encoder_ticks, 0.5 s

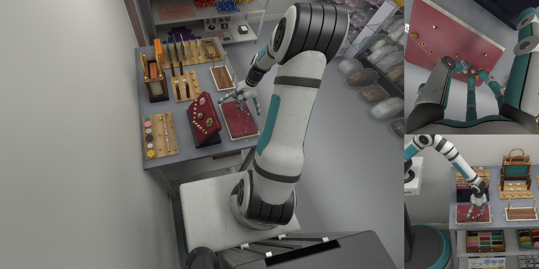R joints 21 35 105 15 44 -8, 556 -141 98, 2 18 -98, 91 -40 -6, 25, tips 0 -19 146, 105 -34 135, 13 17 146, -13 16 146, -105 -34 135. Torso joints 755. Base. Head -12 60. Camera 8 172 825, 49 -10 -87, -21 -98 0
2286,2445,3241,2216,2549,1959,25,0,-19,146,105,-34,135,13,17,146,-13,16,146,-105,-34,135,755,0,0,2048,1913,2731

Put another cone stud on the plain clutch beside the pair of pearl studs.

2236,2463,3221,2080,2509,1911,23,0,-19,146,106,-35,135,12,16,145,-11,17,145,-106,-34,135,755,0,0,2048,1913,2731
